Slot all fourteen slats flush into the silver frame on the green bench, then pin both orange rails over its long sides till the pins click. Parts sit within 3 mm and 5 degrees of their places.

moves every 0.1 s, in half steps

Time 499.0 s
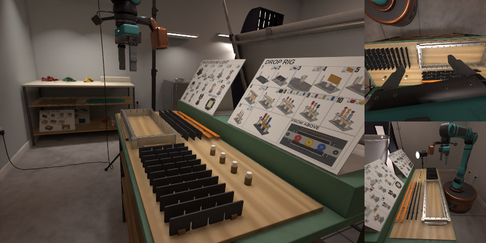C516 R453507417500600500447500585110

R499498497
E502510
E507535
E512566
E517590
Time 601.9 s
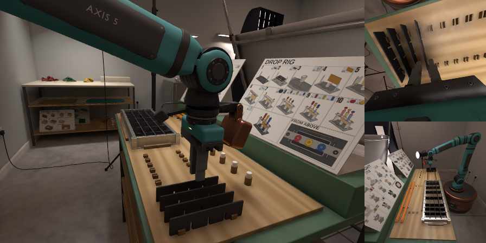C516 R510562348500600500463500593019

hold
hold
hold
R500512500
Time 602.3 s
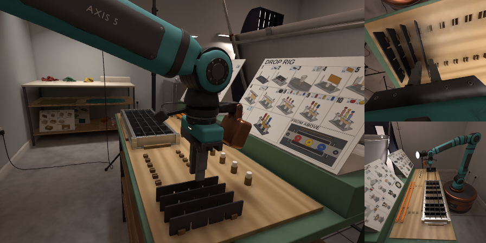C516 R510562348500600500463500593019

R499524502
R499532502
R498528499
R498518499
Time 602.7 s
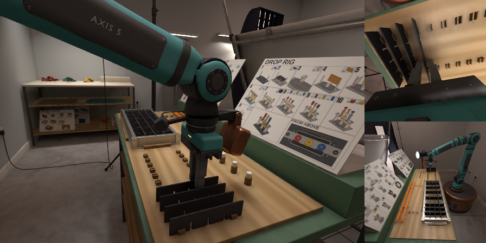C516 R510567348500600500463500593019

hold
hold
R498498499500500500480
hold
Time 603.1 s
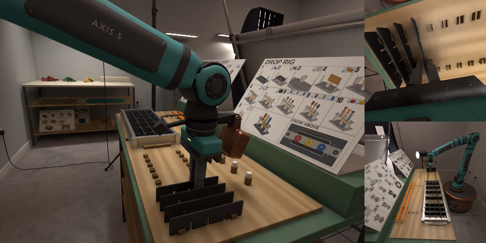C516 R510568348500600500463500593005

hold
hold
hold
hold
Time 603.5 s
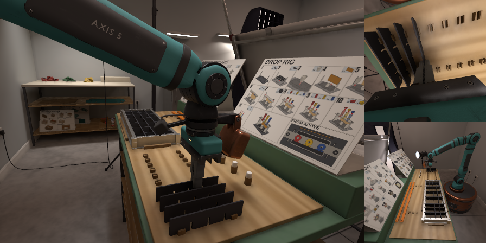C516 R510568348500600500463500593001

R498470499
R497442503
R489416522
R481412548
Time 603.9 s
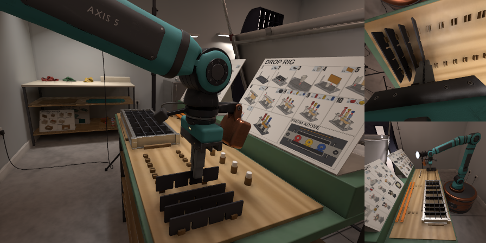C516 R510560349500600500463500593001

R468434580
R458462602501500498500
R453484615
R451494620
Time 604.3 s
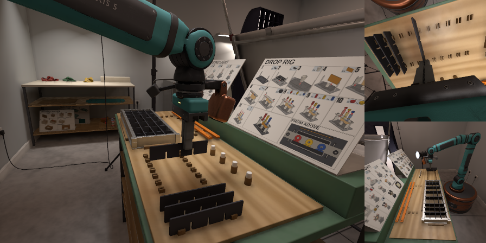C516 R503551366501600500463501593001

R451498620
R451500620
R451498620503500499500
R451498620
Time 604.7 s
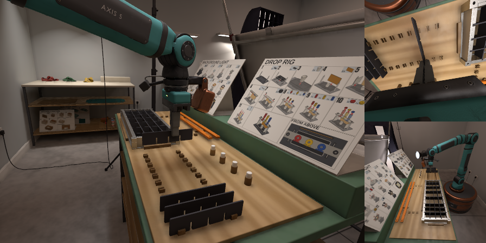C516 R496551385501600500463501593001

R451500620
R453500619
R453500619
R451498618503500499500
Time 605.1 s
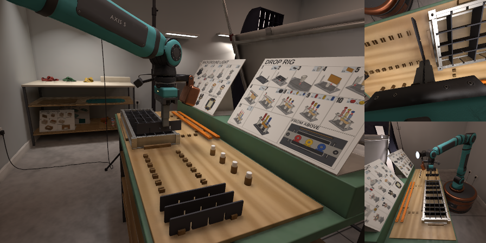C516 R486551410502600500463501593001

R450498620
R451498618
R453500619
R453500619503500499500
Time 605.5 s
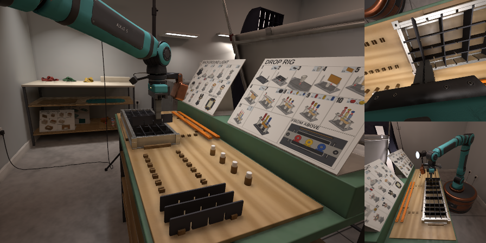C516 R478551429503600501463500593001

R453498619
R451498618
R451498618
R452498616
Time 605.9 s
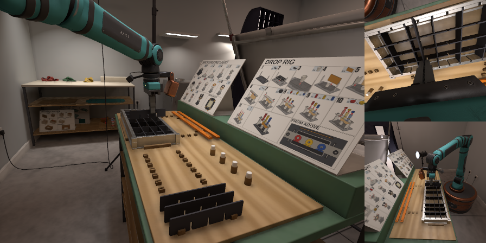C516 R468551454504600501463500593001

R452498616501500498500
R453500615
R456506607
R463512595
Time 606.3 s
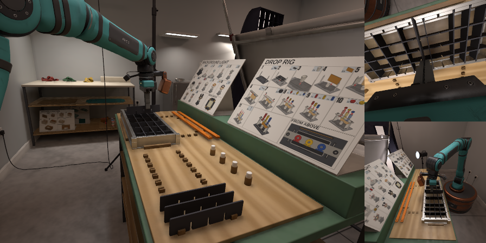C516 R460552476505600501463501593001

R473518569
R481520544503500499500
R491514518
hold
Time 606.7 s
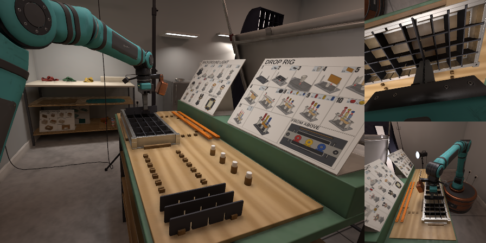C516 R456556486505600502463500593001

hold
hold
hold
hold
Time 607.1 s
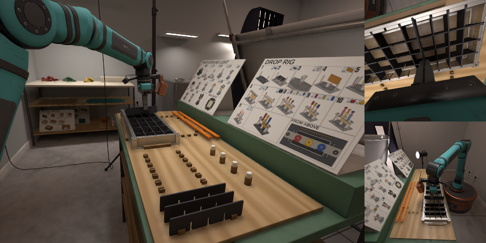C516 R456556486505600502463500593001

R501496496
hold
hold
hold
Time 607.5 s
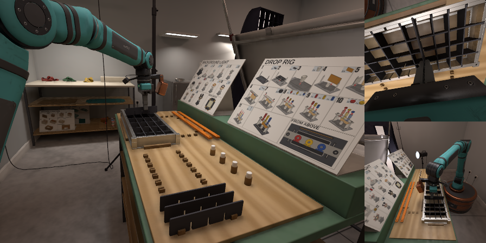C516 R456556486505600502463500593001

R500500496
R500504496
R499508497
R499510497
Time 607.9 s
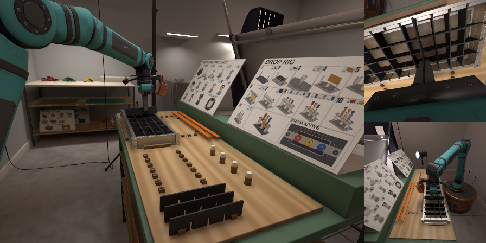C516 R456557486505600502463500593001

R495508496
R493504495
R495502496499500504500
R499504497497500507500
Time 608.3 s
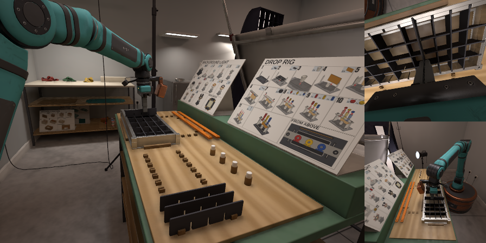C516 R455558486505600502463500593001

R503510499496500509500
R503516499
R501520498499500504500
R499520497
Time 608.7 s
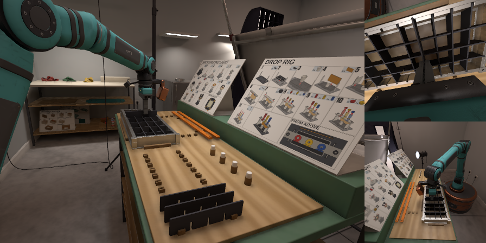C516 R456562486500600500463500593001

R499520497
R501522498
R501522498
R499518497
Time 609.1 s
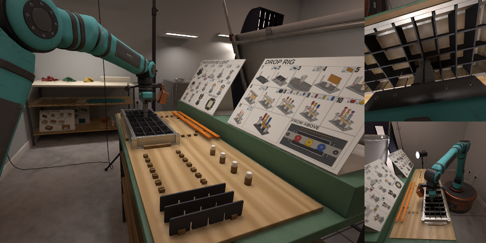C516 R456566486500600500463500593001

R499510497
hold
hold
R499502497500500500518
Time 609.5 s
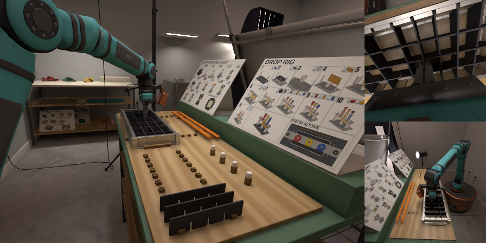C516 R456567486500600500463500593001

hold
R499500497
hold
hold
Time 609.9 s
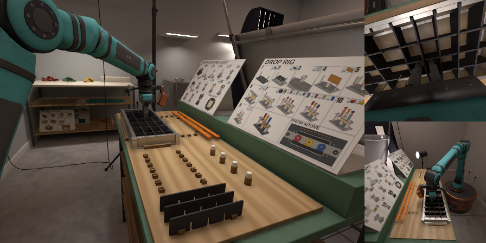C516 R455568486500600500463500593019

hold
hold
R501468496
R504442489
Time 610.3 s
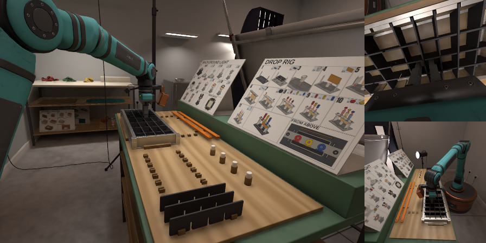C516 R456567486500600500463500593019

R516432455
R530446417
R542466390
R546482378
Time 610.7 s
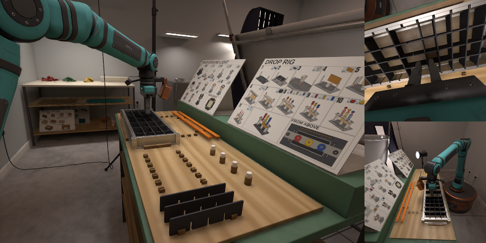C516 R460557474500600500463500593019

R547494376
R549498375
R549498375
R547496375
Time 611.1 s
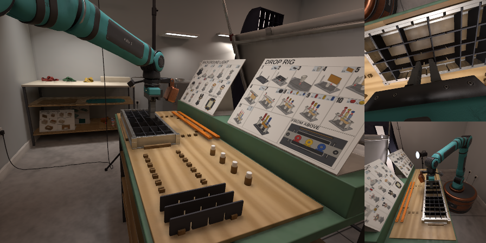C516 R468557454500600500463500593019

R547496377
R547496376
R547498376
R547496375
